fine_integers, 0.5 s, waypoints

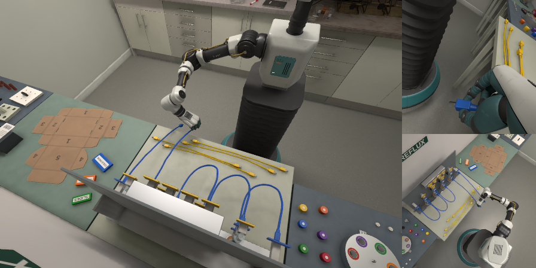R 323 -367 834, -13 5 -99, 6 100 4, 2, tips 15 35 123, 17 60 125, 6 44 69, -9 40 61, -21 39 55. Base. Camera 900 -66 1679, -52 -24 -82, -37 93 -4
32256,-36701,83405,-903,-30047,-723,159,1510,3540,12345,1705,5983,12500,591,4415,6933,-945,4049,6100,-2109,3931,5538,0,0,0

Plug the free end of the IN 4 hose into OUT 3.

40699,-31912,90560,-8117,-28712,-1531,0,1907,6335,11148,2071,3196,11105,593,4416,6498,-977,4158,5679,-2074,4054,5181,-3,2,-1
